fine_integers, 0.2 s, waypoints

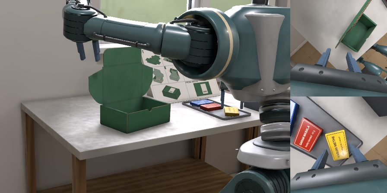R 354 -402 40, -1 0 -100, -78 -62 1, 69. L 574 177 264, 11 -28 -95, -92 -40 1, 50. Base. Camera -579 1004 465, 70 -67 -23, -69 -73 3
35441,-40183,4031,28274,-13626,-155,6880,57409,17703,26368,24581,-16133,3739,4967,0,0,0

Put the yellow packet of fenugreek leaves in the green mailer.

35361,-40120,2531,28276,-13619,-125,6880,57388,17719,26381,24578,-16133,3745,4967,-2,0,0
